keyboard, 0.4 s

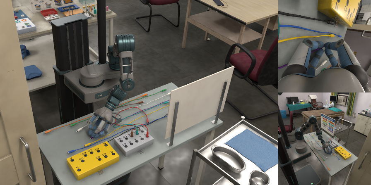R -188 1265 1307, -49 64 -60, -84 -54 10, 10, tips 0 -17 157, 12 0 156, 0 13 156, -17 0 157. Base. Camera 1289, 3 60 80, 100 -5 0

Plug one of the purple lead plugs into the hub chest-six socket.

> r13 s1 x4
